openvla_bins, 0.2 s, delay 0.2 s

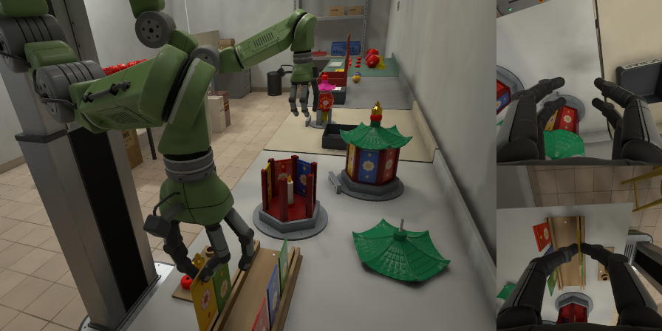R -61 143 454, 7 90 43, -94 -9 34, 0, tips 18 -6 145, 18 7 146, -18 51 146, -18 -51 147. L 187 -182 1025, 12 91 39, 56 -39 73, 44, tips 18 30 147, 18 -30 146, -18 -30 147, -18 30 147. Base. Camera 473, -6 -90 -43

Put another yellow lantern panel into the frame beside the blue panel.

139 92 132 129 127 127 0 128 128 128 128 128 128 128 128 128 128 128 128 128 128 128 128 128 128 89 128 128 128 128 128 128 128 128 128 128 128 128 128 128 128
